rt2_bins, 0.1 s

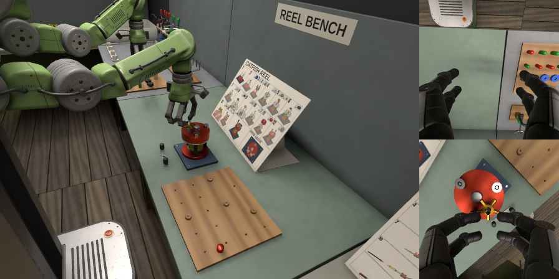R 479 -66 144, 0 0 -100, -75 -66 0, 24, tips 19 -20 130, 18 20 130, -18 20 131, -18 -20 131. L 446 401 203, 0 0 -100, -1 100 0, 108, tips 18 62 147, 18 -62 146, -18 -62 147, -18 62 147. Base. Camera 229 -758 588, 38 73 -57, 90 -43 6

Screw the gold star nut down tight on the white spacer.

0 127 125 128 128 128 164 207 128 128 128 128 128 128 128 128 128 128 128 128 128 128 128 128 128 128 36 128 128 128 128 128 128 128 128 128 128 128 128 128 128 128
